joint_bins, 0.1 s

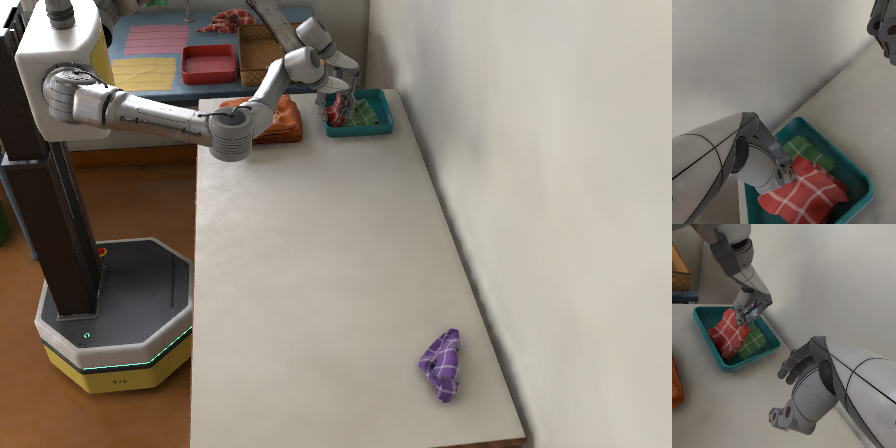R joints 76 38 -71 93 55 -63 51, 748 -19 167, 0 0 -100, 90 43 0, 43, tips 14 21 134, 25 80 135, 7 81 135, -11 81 132. L joints 99 43 -124 83 66 -27 78, 816 173 107, 0 0 -100, -99 14 0, 0, tips 17 -41 135, 21 -55 136, 7 -52 136, -11 -51 131. Torso joints 674. Base. Camera 505 -1699 1288, 11 73 -68, 99 -13 2

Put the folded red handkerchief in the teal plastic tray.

128 128 128 128 128 128 128 107 128 128 128 128 128 128 128 128 128 128 128 128 123 124 132 119 134 128 119 0 128 128 128 128 128 128 128 128 128 128 128 128 128 128 128 128
